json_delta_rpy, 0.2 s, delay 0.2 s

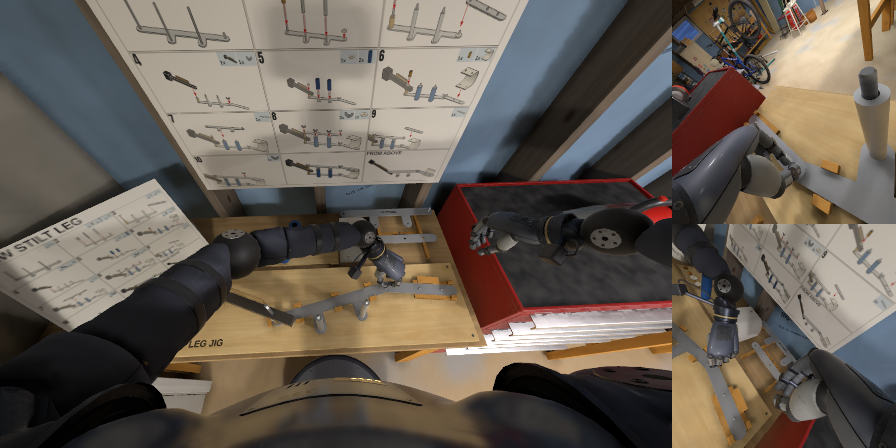R 385 -363 251, -1 9 -100, 90 43 3, 3, tips 15 38 125, 21 56 125, 4 56 125, -13 57 122, -28 58 109. L 392 -175 36, 1 0 -100, 45 89 0, 0, tips 28 -40 122, 15 -61 125, 7 -43 69, -10 -41 61, -21 -40 55. Base. Camera 123 -4 723, 59 -3 -80, -4 -100 0

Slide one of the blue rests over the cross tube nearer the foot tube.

{"right": {"grip": 0.03}, "left": {"position": {"x": 0.7, "y": -0.4, "z": -0.1}, "rotation": {"roll": 0.0, "pitch": -0.1, "yaw": 0.4}, "grip": 0.01}}
